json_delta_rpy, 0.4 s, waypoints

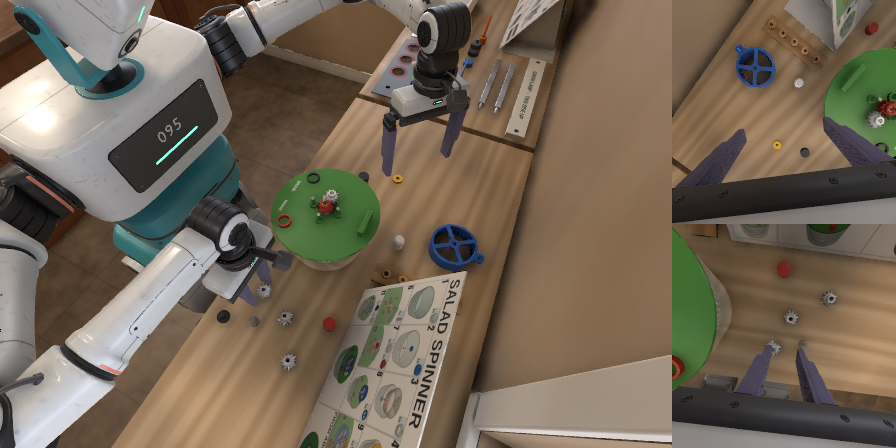R 338 -102 103, 0 -1 -100, 5 -100 1, 40. L 501 274 210, 7 -6 -100, -63 -78 0, 128. Base. Camera 594 -219 745, -26 44 -86, 87 49 -1

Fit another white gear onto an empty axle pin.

{"right": {"position": {"x": -22.5, "y": 19.4, "z": -48.0}, "rotation": {"roll": 0.3, "pitch": -0.1, "yaw": 0.0}}, "left": {"position": {"x": 64.0, "y": 59.5, "z": 5.0}, "rotation": {"roll": -1.3, "pitch": -1.8, "yaw": 26.6}}, "base": {"forward": -0.5, "left": 0.0, "turn_left": 0.0}}
